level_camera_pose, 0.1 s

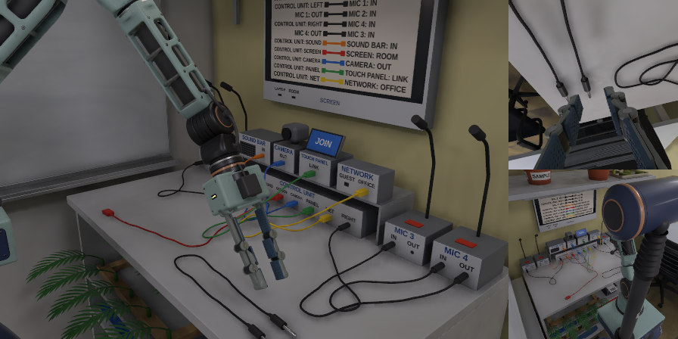R 22 409 673, 36 83 -42, 77 -1 64, 36. Base. Camera 1309, 0 32 95, 100 0 0
R506602418536583458577499564036 B500500500

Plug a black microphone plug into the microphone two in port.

R506603414536582455579498561036
